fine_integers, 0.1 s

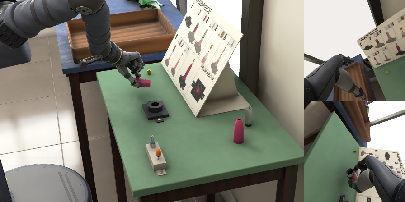R 450 -241 51, 43 -29 -86, 57 82 0, 13, tips 15 25 124, 16 63 125, 6 44 63, -10 41 57, -21 40 52. L 508 -23 334, 0 0 -100, -100 0 0, 96, tips 15 12 123, 21 -106 124, 4 -106 125, -13 -107 122, -28 -104 102. Base. Camera -37 -1609 822, 31 80 -51, 92 -39 -6
45005,-24081,5098,7756,24945,-2145,1337,1520,2524,12378,1614,6320,12493,642,4402,6340,-1012,4130,5667,-2137,4048,5165,50810,-2337,33369,22219,-22209,-13,9600,1508,1199,12309,2108,-10568,12423,399,-10622,12529,-1253,-10687,12155,-2814,-10439,10221,0,0,0

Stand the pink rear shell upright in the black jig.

44996,-24356,6329,9171,25059,-1224,0,1690,4144,11954,1806,4779,11924,642,4502,6240,-1012,4330,5567,-2137,4148,5065,50795,-2336,33382,22222,-22210,-6,9600,1508,1198,12309,2108,-10568,12423,399,-10622,12529,-1253,-10688,12155,-2814,-10439,10221,3,0,1
